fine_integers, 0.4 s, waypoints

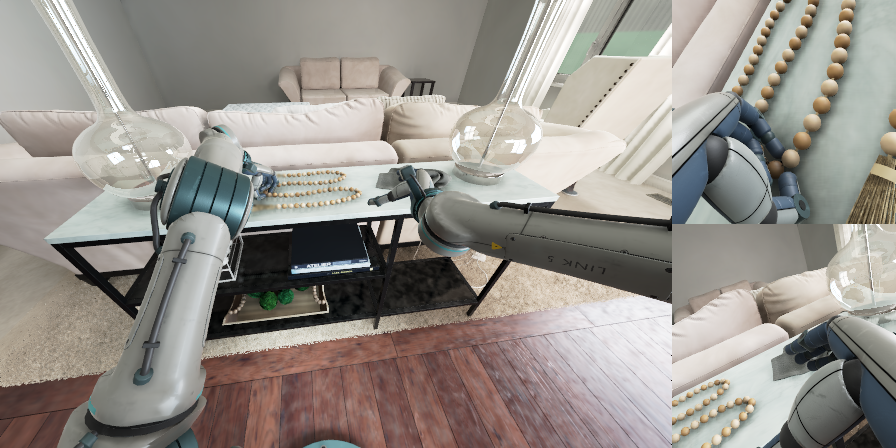R 602 56 890, 46 74 -49, 89 -41 21, 93, tips 15 -10 122, 21 103 119, 4 105 123, -13 105 119, -28 101 98. L 656 438 758, -6 2 -100, -98 21 6, 3, tips 18 -31 104, 18 -61 104, 7 -36 87, -9 -31 78, -18 -32 71. Camera 131 27 1151, 74 24 -63, 31 -95 0
60174,5568,89020,-19597,-14304,-13163,9310,1486,-973,12204,2128,10341,11905,395,10508,12290,-1255,10538,11946,-2837,10150,9842,65564,43829,75786,19563,-24150,-734,310,1754,-3062,10429,1843,-6144,10434,667,-3600,8693,-853,-3126,7820,-1821,-3216,7061

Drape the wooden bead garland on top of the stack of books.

61734,7159,88963,-19373,-13015,-14141,9310,1481,-970,12204,2128,10337,11907,393,10506,12291,-1256,10535,11947,-2838,10148,9843,65598,43720,76010,19562,-24150,-730,10,1754,-3643,10344,1943,-5644,10334,664,-3606,8708,-862,-3130,7855,-1834,-3194,7115
